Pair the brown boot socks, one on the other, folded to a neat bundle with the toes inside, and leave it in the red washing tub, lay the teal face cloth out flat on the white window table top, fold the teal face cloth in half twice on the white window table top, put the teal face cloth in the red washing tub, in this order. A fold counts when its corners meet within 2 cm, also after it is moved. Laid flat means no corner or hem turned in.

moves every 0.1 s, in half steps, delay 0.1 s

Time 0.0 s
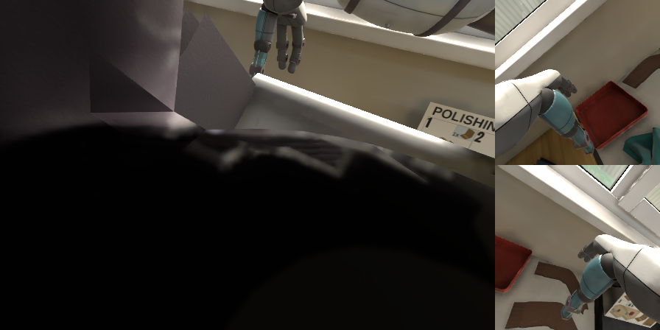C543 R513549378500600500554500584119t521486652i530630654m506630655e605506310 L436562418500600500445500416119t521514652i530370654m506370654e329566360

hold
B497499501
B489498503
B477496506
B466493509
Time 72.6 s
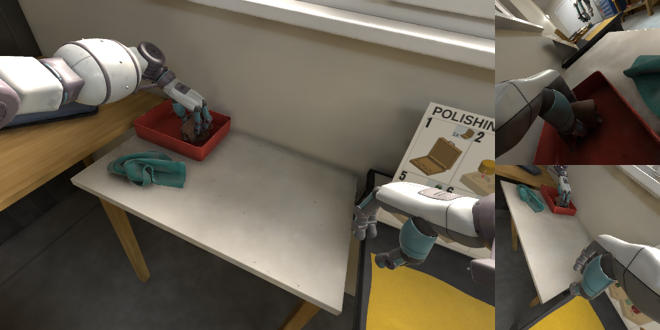C543 R559589304500600500476500597030t521533653i530583655m506583654e597506172 L468619420529596502412526539018t520485657i529449650m507444650e395551332

L498500501501500502500
hold
Lt503475496i500510495m500505499
Lt503481497i500498501m499494503
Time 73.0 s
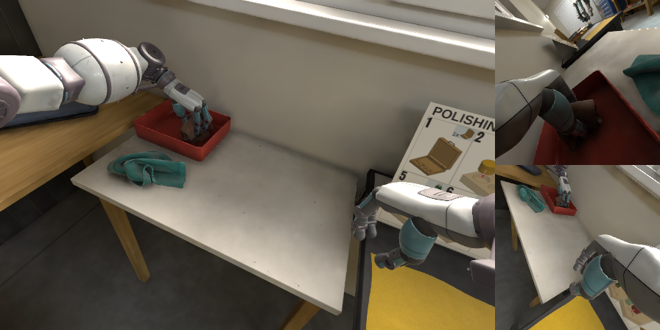C543 R559589304499600500476500597030t521533653i530583655m506583654e597506172 L468619420529596502412526539018t520485657i529449650m507444650e395551332

Lt502495498i501469507m499477505
Lt501506498i501455504m499455504
Lt500512498i501462500m500464501
Li500481498m500481499
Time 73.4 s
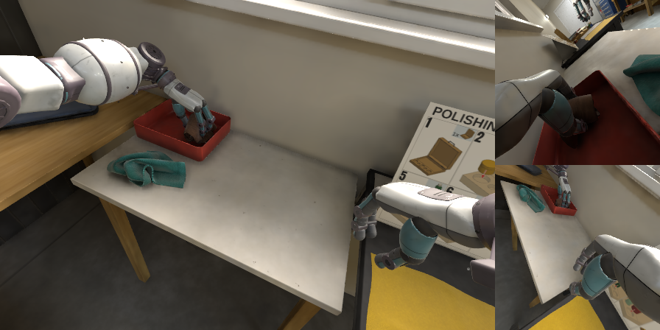C543 R559589304499600500476500597030t521533653i530583655m506583654e597506172 L468619420529596502412526539038t521479654i529420657m506419656e395551332

Lt500504500i500490499m500492499
hold
hold
hold
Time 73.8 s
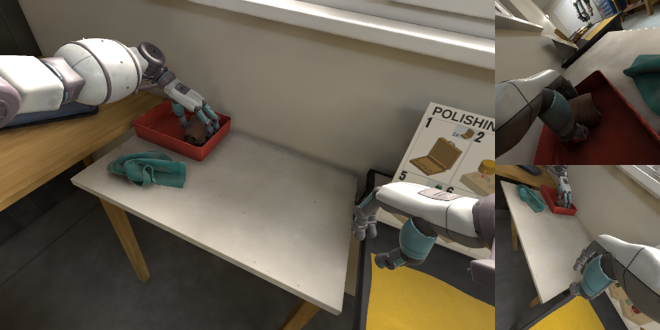C543 R559589304499600500476500597030t521533653i530583655m506583654e597506172 L468619420529596502412526539070t521488653i530397655m506397655e395551332

hold
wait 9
R484502512500502500500 L499490498
R462502527500504500500 L497480500501500502500
R439504539500506500500e501510557 L494468499502500503500
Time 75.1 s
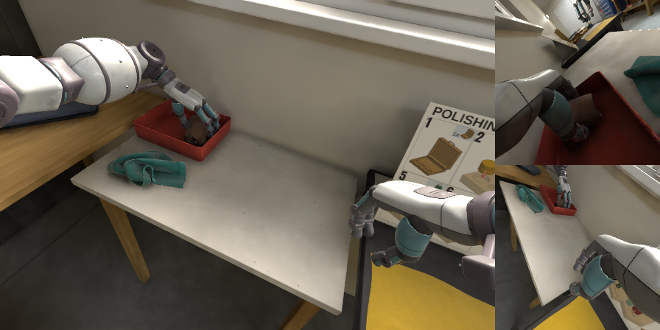C543 R557589306499600500477500597030t521533653i530583655m506583654e597507173 L468618420529596503411525539071t521488654i530396655m506396655e394551332

R427506549499506498500e501512570 L494462499502500503500
R419506555502506499500e495520582 L493458501505500504500
R416508558502508499500e492526587 L493454501505500504500
R413508557500508500500e488528590 L493454498504500505500
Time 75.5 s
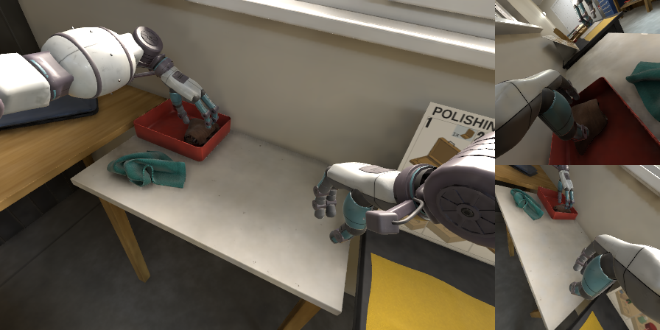C543 R541590317500600500481500598030t521533653i530583655m506583654e597510188 L467609420526596506411521540071t521488654i530396655m506396655e387554331

R413508557500508500500e484530591 L489458496502500503500
R414504559502508499500e478530593 L483462491501496504500
R414508556502508499500e474530594 L471476479501492507500e444516490
R413508557502508499500e468530593 L463486468499490508500e431524483
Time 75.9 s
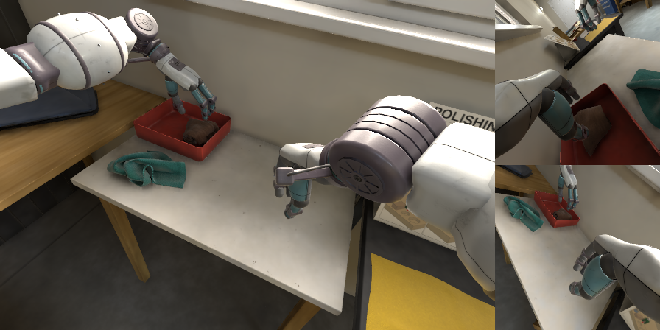C543 R522592329500600500488500599030t521533653i530583655m506583654e594516208 L463601418521597508409517538071t521488654i530396655m506396655e380555330

R414504559502508499500e464528594 L455490461496488508500
R413508557500508500500e458530593 L450498458493486508500
R414508556500508500500e454528591 L450498458493486508500
R414508556502506499500e448526590 L450496458492484509500
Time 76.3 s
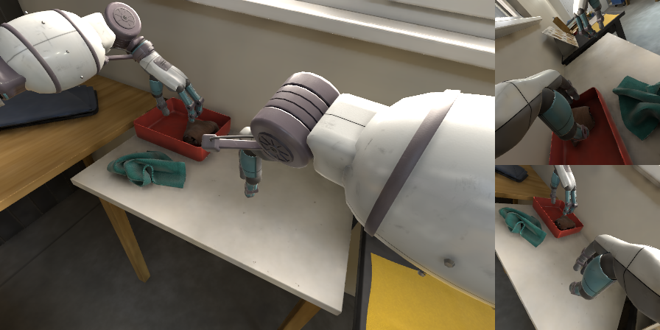C543 R503593341500600499494501600030t521533653i530583655m506583654e586522229 L453599410514599508405511529071t521488654i530396655m506396655e365561325

R413508557502506499500e443524587 L450498458492484509500
R414506559502508499500e438522586 L451496459493486508500
R416506558502508499500e435520583 L451498459493486508500
R421508551500508500500e438520573 L454502460492486509500
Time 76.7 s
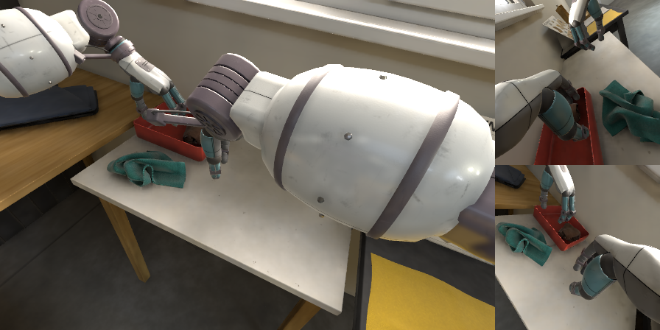C543 R485595354500600500499500600030t521533653i530583655m506583654e574527248 L442599401506600505402505517071t521488654i530396655m506396655e350564320

R430504547501506502500e441516564 L459498466493488508500
R447504536503504500500e453510547 L469496473495490506500
R463504524502504499500 L480498480495492504500
R483502511 L490498490
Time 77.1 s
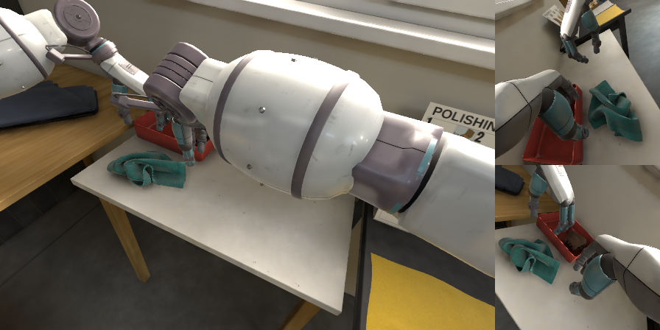C543 R471596363500600500503500600030t521533653i530583655m506583654e561531262 L434599394501600501400500508071t521488654i530396655m506396655e339565315

R495500504
hold
hold
R491518502501496502500 L503516500500502500500t500496500m500502500
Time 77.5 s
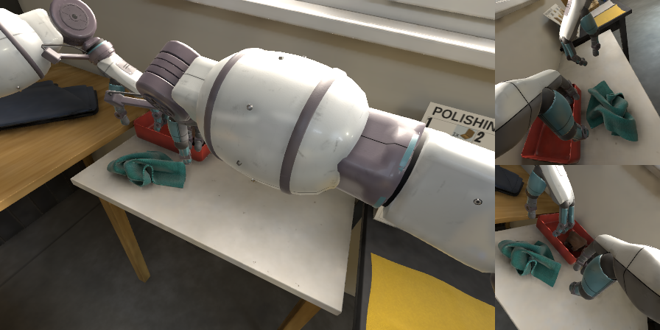C543 R469596364500600500504500600030t521533653i530583655m506583654e559531264 L433598393500600500400500507071t521488654i530396655m506396655e338564314

R479536506501494502500 L506532501t500493500i500504500m500506500
R476548508500494500500 L508542501500502500500t500490500i500507500m500509500
R473548511503494500500 L507542502500502500500t500489500i500510500m500510500
R475550510503494500500e479524509 L508544501499502498500t500490500i500511500m500510500
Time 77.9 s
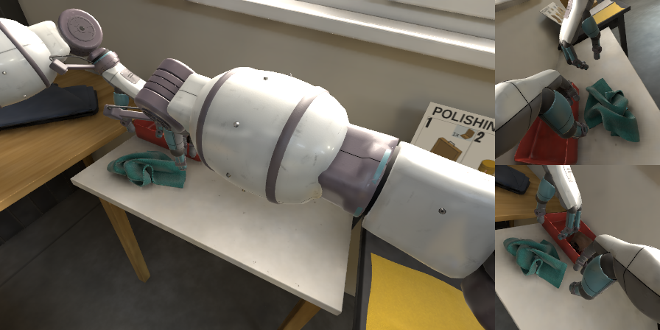C543 R465604365500600500500500600030t521533653i530583655m506583654e556535265 L434605393500600500400500509056t521480654i530402655m506404655e340566313

R475550507503494500500e479522509 L507544499500502497500t500490500i500511500m500511500
R481546507503494500500 L507540499502502499500t500492500m500506500
R484546505 L504540502500502500500t500496499i500507499m500506499
R488544504500498500500 L504542499500502500500t500498499m500502499
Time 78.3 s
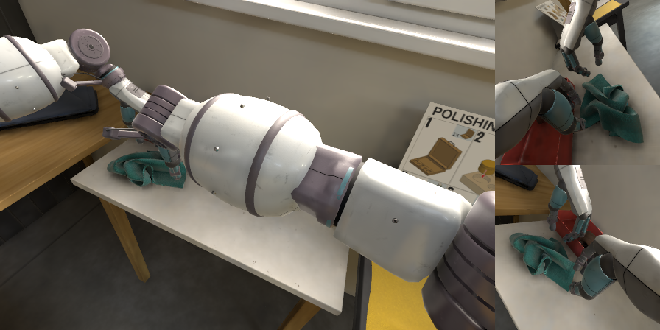C543 R460614367500600502496498600030t521533653i530583655m506583654e552540267 L436614393501600500401502510033t521468654i530414655m506415655e342569312

R491542502500498500500 L503540500t501491498i500508498m500504499
R497536502 L502536499t500501500i501500500m500499500
R497532500e493512498 L500530500t500494499i500504500m500502500
R500518500 L500518500t499503501i500498501m500500501
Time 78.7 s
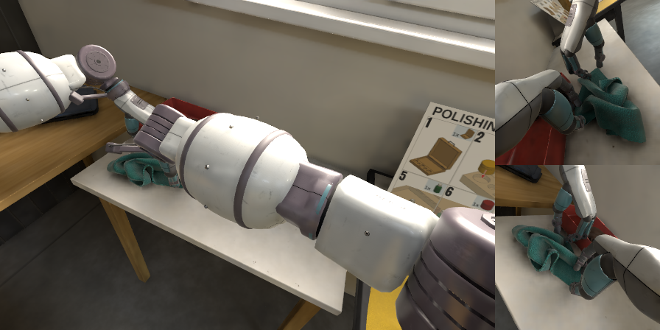C543 R459623368500600501495499600030t521533653i530583655m506583654e548546267 L437623393502600499401502511026t522464653i530419654m506417654e344572311

L500504500t500497500i500502500m500501500
Lt500503501i500497500
Li500498500
Lm500499500
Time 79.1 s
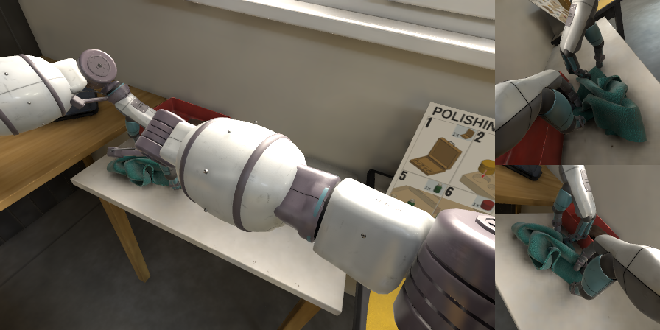C543 R459624368500600502495498600030t521533653i530583655m506583654e548546267 L436624393502600500401502511025t521464653i530419654m506418654e345572310

L500502500
R500504500 L500504500
R500506500 L500506500
R499508498 L500506500t500501500
R500508500 L500508500
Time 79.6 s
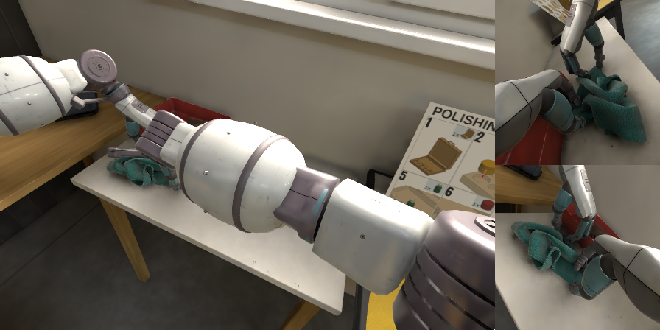C543 R459625368500600502495498600030t521533653i530583655m506583654e548546266 L436624393502600500401502511027t521465653i530418654m506418654e345573310

Lm500500501
Rm500500501 Lt500501500
Lt500502500i500499501
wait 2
Rt500504500i500496500m500497500 Lt500497500i500502500m500504500
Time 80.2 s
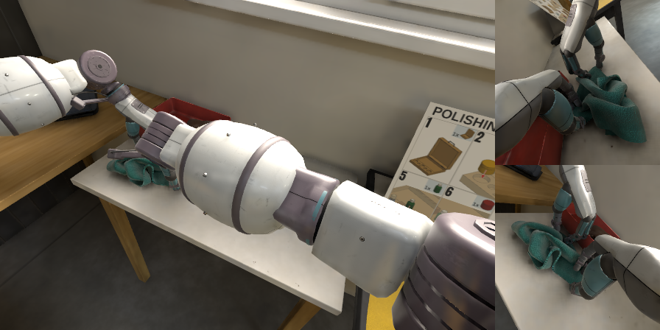C543 R459625368500600502495498600030t521533653i530583655m506583655e548547266 L437625393502600500401502511027t521466653i530419655m506418655e345573310

Rt500506500i500495500m500495500 Lt500496500i500506500m500505500
Ri500495500m500495500 Lm500505500
Rt500505500i500494500m500495500 Lt500496500i500506500m500505500
Rt500505500i500494500m500495500 Lt500496500i500506500m500505500
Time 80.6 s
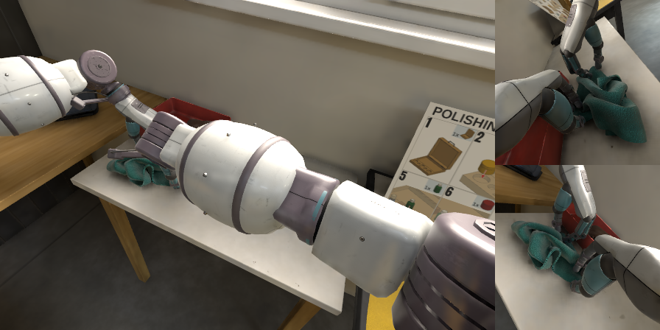C543 R459625368500600502495498600020t521538653i530579655m506578654e548547266 L437625393502600500401502511019t521463653i530423655m506423655e345573310

Rt500505500i500494500m500495500 Lt500496500i500506500m500505500
Rt500505500i500493500m500495500 Lt500496500i500507499m500505500
Rt500505499i500493499m500495500 Lt500496500i500507499m500505500
Rt500506499i500492499m500495500 Lt500496500i500506500m500505500
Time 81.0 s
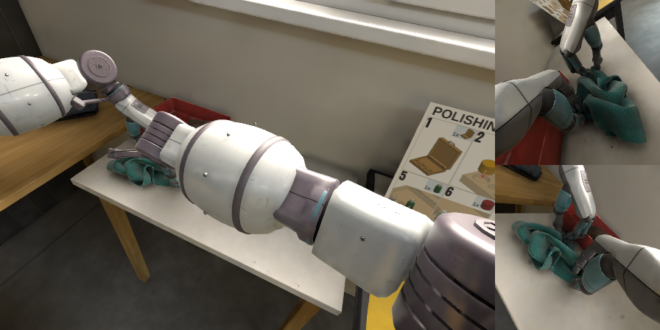C543 R459625368500600502495497600010t522543654i530573656m506573655e548547266 L437625393502600500401502511008t521459653i530430655m506430655e345573310

Rt500506499i500498499m500494499 Lt500495500i500506500m500505500
Ri500496499m500497499 Lt500494500i500507499m500505500
Rt501518494i499489496m501493497 Lt500494500i500507499m500506500
Rt502527489i499481493m501491496 Lt500497499i500503499m500502500
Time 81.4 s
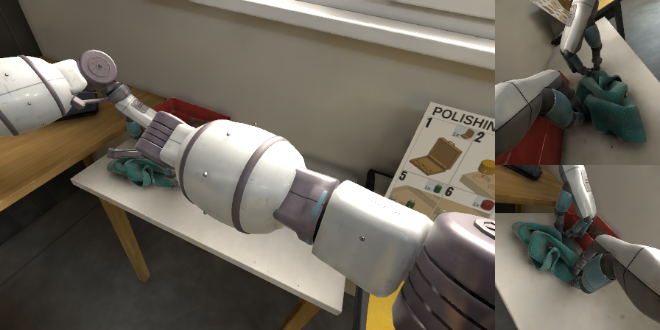C543 R459625368500600502495498600003t523545654i530569655m505569654e548547266 L437624393502600500401502511001t521456654i530435656m506436655e345573310

Rt502530487i499480491m501490495 Lt501485496i499511496m501504498
Lt502473491i499518493m501508496
Ri499480491 Lt504465486i498522490m501511495
Lm501510495
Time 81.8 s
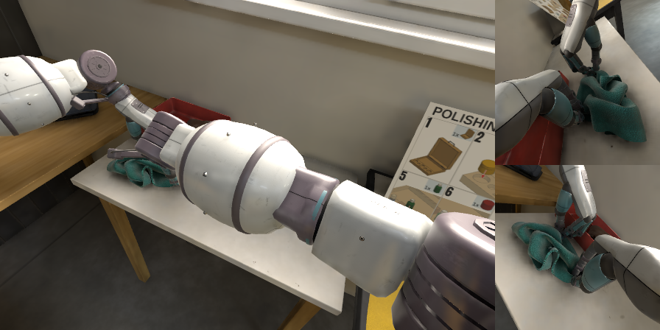C543 R459625368500600502495498600000t523548653i529568655m506566653e548547266 L436624393502600500401502511000t521454654i532440654m506439654e345573310

Ri501479491 Lt504467486i496519491
Rm501493497
hold
hold
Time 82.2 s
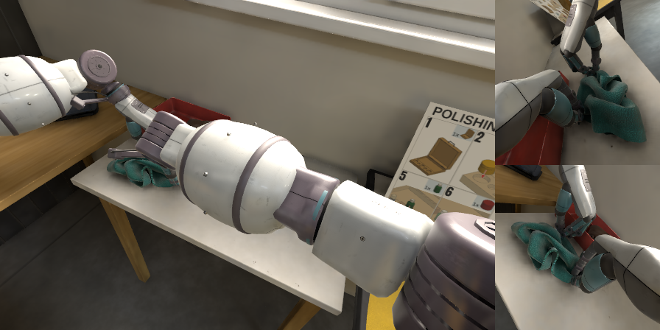C543 R459625368500600502495498600000t524548653i531568655m507566653e548547266 L436624393501600500401501511000t521453654i531440654m507439654e345573310

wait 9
R502484496500496500500 L500486500
R507458492498494501500 L500460497
R513426490497494500500e530452500 L504426495501502502500
R516408485497490500500e536438500 L504406489m500511494
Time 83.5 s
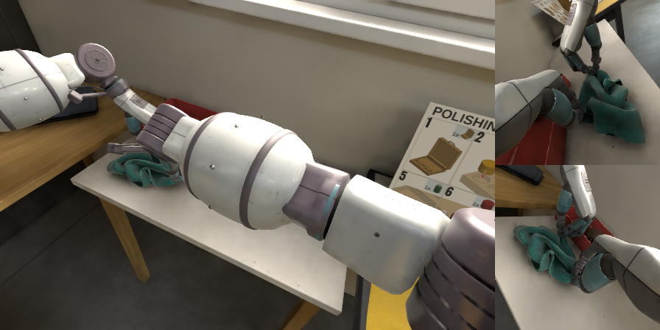C543 R460619367499600502492498600000t524548653i531568655m507565653e550545266 L436619393501600500401501511000t521451653i531443653m507438655e344572311

R521398478497486500500e545432493 L505398481
R528400471497482500500e552434482 L506402472498502501500
R536402465497478500500e556432472 L516404465498504501500
R542406460497474500500e559430462 L520406457500504500500
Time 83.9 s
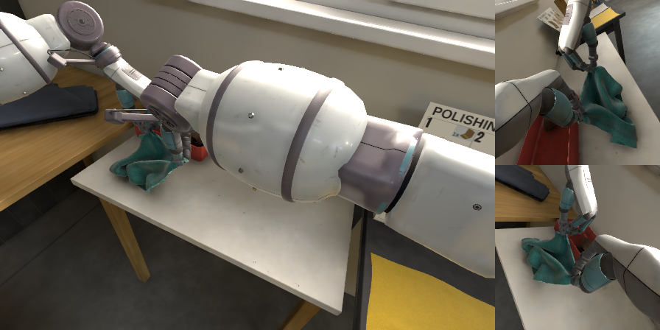C543 R465597362500600501481499598000t524548653i531568655m507565653e559531264 L438597388500600501401500512000t520451653i531442653m506438655e340566314

R545410457498472501500t501529488e560432456 L522410450499504498500
R546410455498472501500e557434453 L522410447497504500500
R547410453496472501500e554436448 L524412446497504500500
R549412452496470501500e550440444 L527414444498504501500
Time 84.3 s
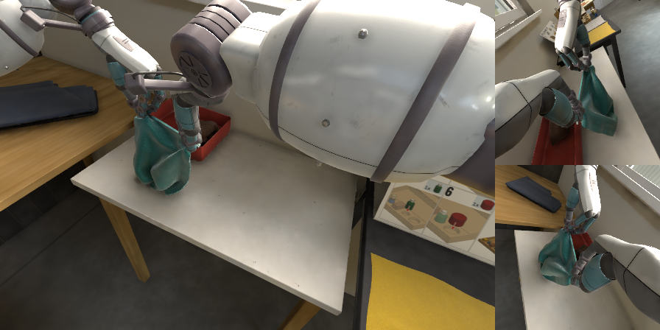C543 R474578352500600501462499592000t524549653i531568655m507565653e572517255 L443577377500600500401500515000t520451653i531442653m506438655e338562316

R554426446498470501500e550450434 L535426435498504501500
R561444435498470501500e551462425 L543444421497504500500
R565456430498470501500e549472416 L550456414499504498500
R565464427497472500500 L554466410500504500500
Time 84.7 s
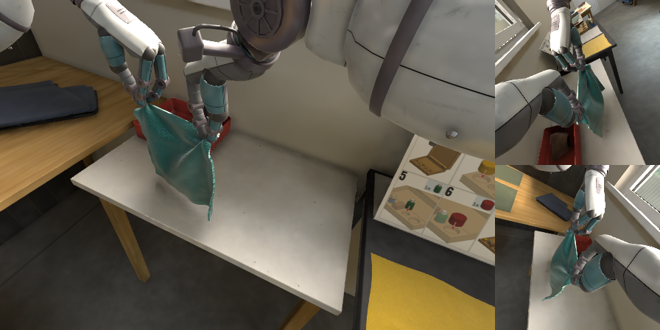C543 R486563340500600501442499582000t524549653i531568655m507565653e583506240 L450563362500600500402500518000t520451653i531442653m506438655e340559319

R561468432497474500500m500492497 L552468414500504500500
R555476437496476501500 L546476422497504500500
R543482451496482501500i498479491 L535482440
R530488467497488500500 L524488459
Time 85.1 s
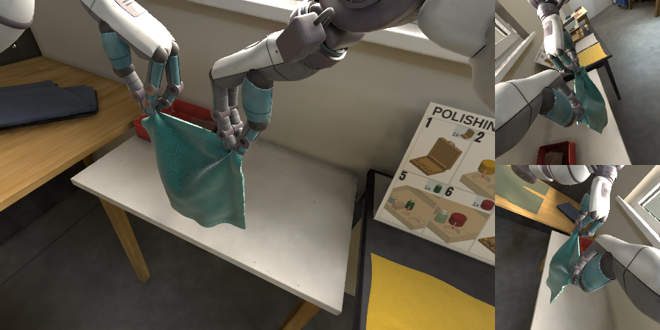C543 R498557326500600501429500570000t524549653i531567654m506565653e591503223 L460556344500600501402500521000t520451653i531442653m506438655e346561320

R513496485497492500500t501526488 L513494480
R503498498
R501500502i495484493
hold
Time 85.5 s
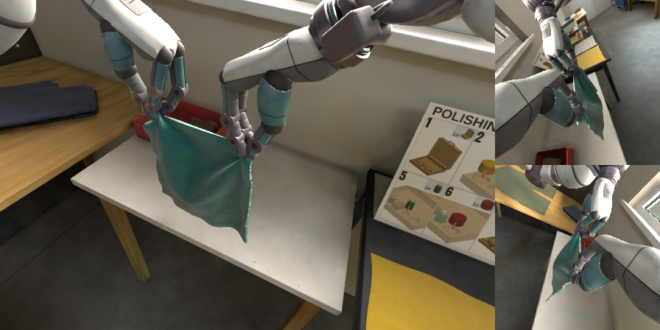C543 R501555323500600500425500566000t524551652i534563653m506565653e593503218 L463555340500600500402500521000t520451653i531442653m506438655e348561321

Rt501527488
Rm501492496
Ri500481491
R502500499
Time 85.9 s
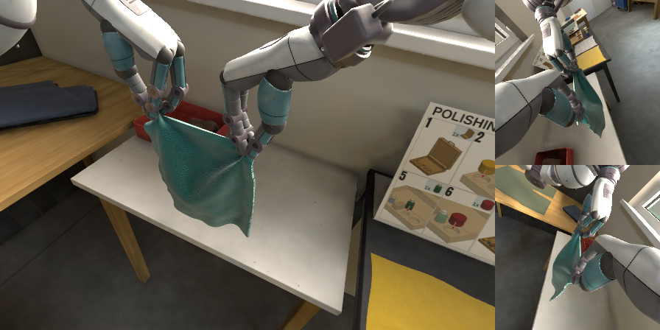C543 R501555322500600499425500566000t524551652i529565654m506565653e593503218 L463555340500600500402500521000t520451653i531442653m506438655e348561321

hold
hold
hold
hold
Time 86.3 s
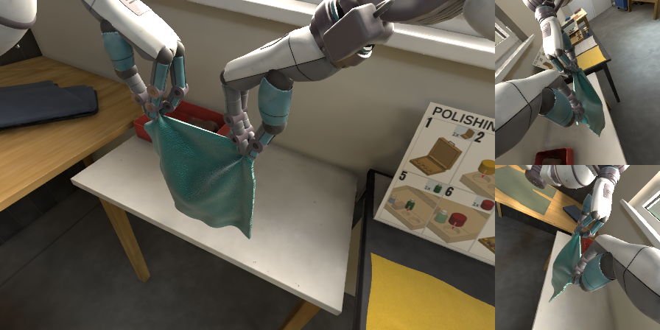C543 R501555322500600499425500566000t524551652i528565654m506565653e593503218 L463555340500600500402500521000t520451653i531442653m506438655e348561321

R500502500
hold
hold
hold
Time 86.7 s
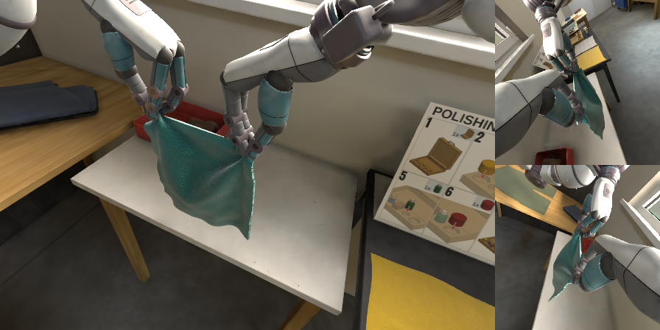C543 R501556322500600499425500567000t524551652i528565654m506565653e593503218 L463555340500600500402500521000t520451653i531442653m506438655e348561321

hold
hold
hold
hold
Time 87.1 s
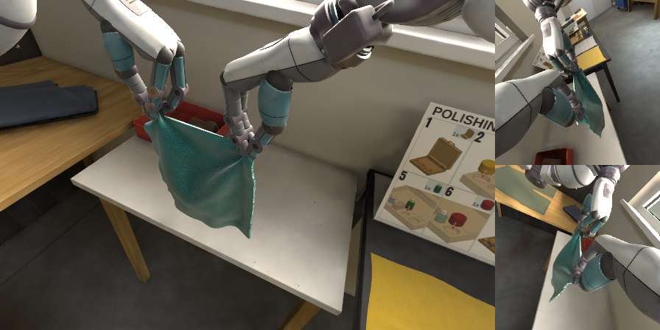C543 R501556322500600499425500567000t524551652i528565654m506565653e593503218 L463555340500600500402500521000t520451653i531442653m506438655e348561321

hold
hold
hold
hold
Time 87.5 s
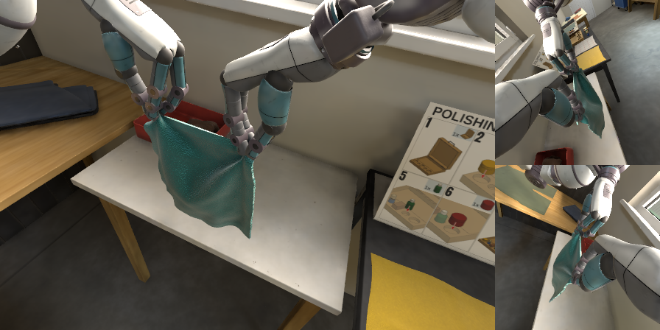C543 R501556322500600499425500567000t524551652i528565654m506565653e593503218 L463555340500600500402500521000t520451653i531442653m506438655e348561321

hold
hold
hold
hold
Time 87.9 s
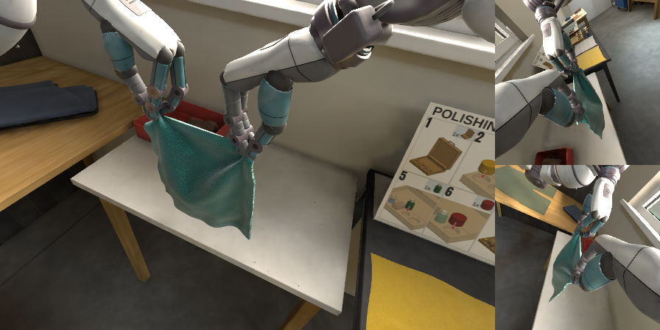C543 R501556322500600499425500567000t524551652i528565654m506565653e593503218 L463555340500600500402500521000t520451653i531442653m506438655e348561321

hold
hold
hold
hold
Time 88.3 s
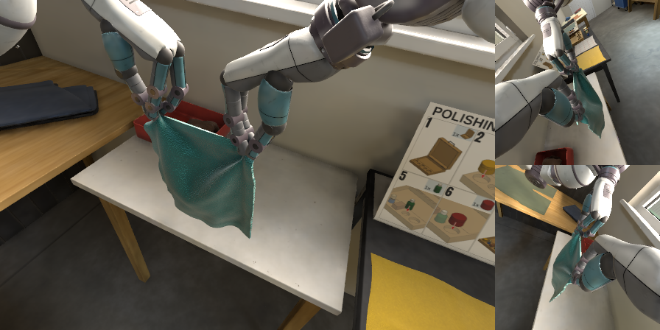C543 R501556322500600499425500567000t524551652i528565654m506565653e593503218 L463555340500600500402500521000t520451653i531442653m506438655e348561321

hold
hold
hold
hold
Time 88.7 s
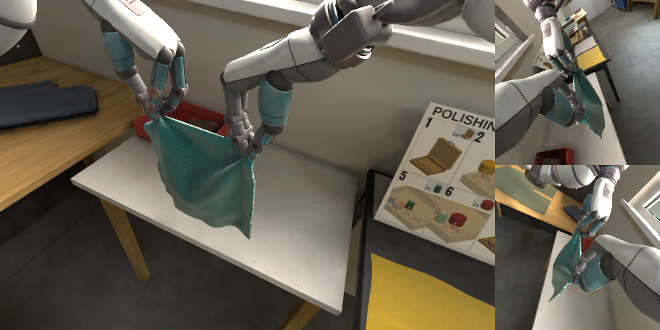C543 R501556322500600499425500567000t524551652i528565654m506565653e593503218 L463555340500600500402500521000t520451653i531442653m506438655e348561321

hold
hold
R502520503e502502499 L502522503
R506544508501502502500e500514497 L505546506
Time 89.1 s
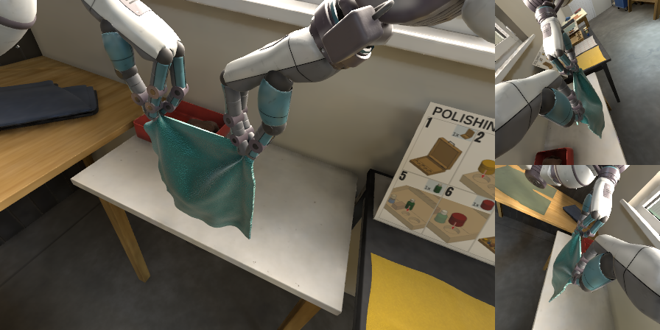C543 R501556322500600500425500567000t524551652i528565654m506565653e593503218 L463555340500600500402500521000t520451653i531442653m506438655e348561321

R517564515e499526498 L514566512
R526572523e497530500 L523572520
R533574533502502499500e495530506 L532572531
R536566543502506499500e493528513 L535566546501498502500
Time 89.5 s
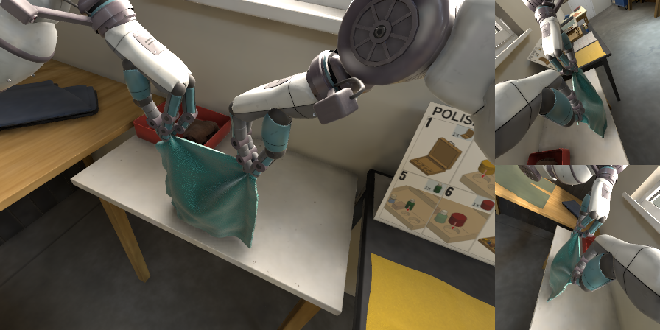C543 R505570326499600500426500567000t524551652i528565654m506565653e592507218 L466570344500600500402500521000t520451653i531442653m506438655e349566317

R536558553500508500500e490526523 L537560555
R535554559500508500500e486524528 L535554562502496499500
R532554561502508499500e484524532 L532554561502494499500
R531556560502510499500e483526533 L529556561502494499500
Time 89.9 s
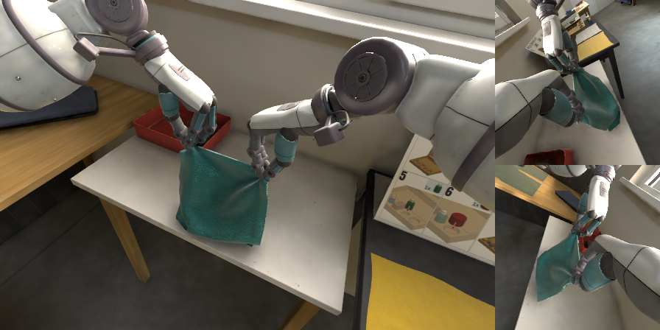C543 R513582338499600500430500571000t524551652i528565654m506565653e590513223 L474582355500600499402500519000t520451653i531442653m506438655e356569317

R528562556502512499500e482528532 L527560558502494499500
R528562556502512499500e480528533 L526562556503494500500
R526564553502510499500e478530534 L524564554503494500500
R526566553502510499500e477532533 L523564556502494499500
